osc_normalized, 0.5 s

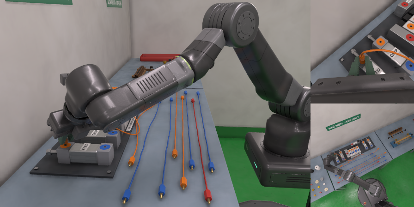R 748 284 880, 50 -42 -76, -64 -76 0, 14. Base. Camera 457 857 1194, 9 -93 -34, -100 -9 -1

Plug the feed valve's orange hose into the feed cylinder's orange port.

[-0.001, -0.008, -0.125, 0.040, 0.039, 0.012, 1.00, 0.000, 0.000, 0.000]
